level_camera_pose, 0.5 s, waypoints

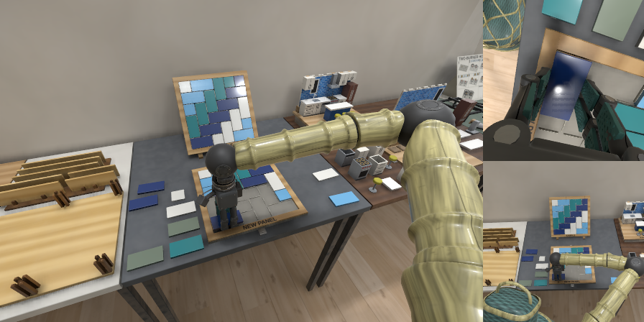R -48 575 429, 0 100 0, -32 0 95, 47. Base. Camera 625, 0 63 78, 100 0 0
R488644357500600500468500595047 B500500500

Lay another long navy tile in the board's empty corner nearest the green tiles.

R488646358500600499469501595038
